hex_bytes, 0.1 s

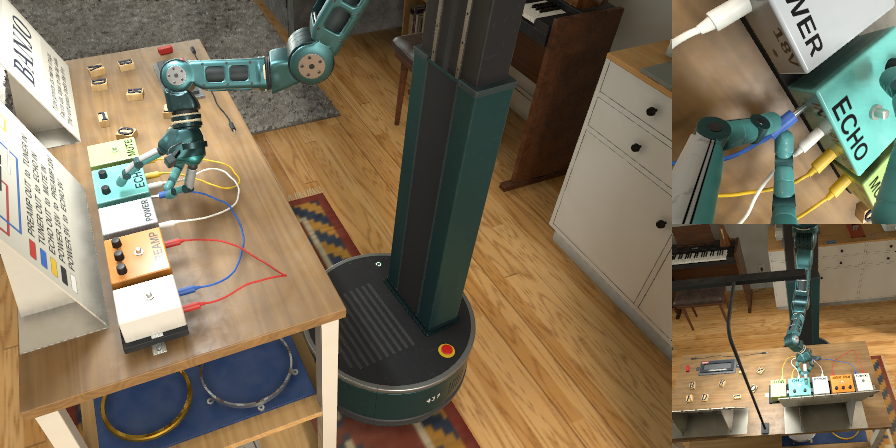R -356 801 972, -44 88 -18, -74 -24 63, 63, tips 0 -12 150, 82 47 146, -11 6 150. Base. Camera 1668, 1 68 74, 100 -1 0

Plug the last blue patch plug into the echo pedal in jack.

81780F8107FB8198027EC800800800800800800800800800800800800
